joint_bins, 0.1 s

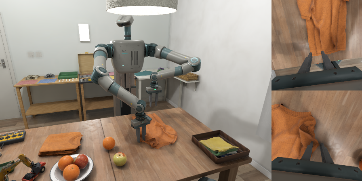R joints 75 13 -116 69 88 -56 45, 644 -63 15, -2 5 -100, 24 -97 -5, 32. L joints 78 35 -121 141 53 -75 113, 329 159 122, 1 0 -100, 0 -100 0, 40. Torso joints 812. Base. Camera 1590 -399 712, -91 28 -32, 30 96 0

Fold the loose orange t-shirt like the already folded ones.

128 128 128 128 128 128 128 51 128 128 128 128 128 128 128 81 128 128 128 128
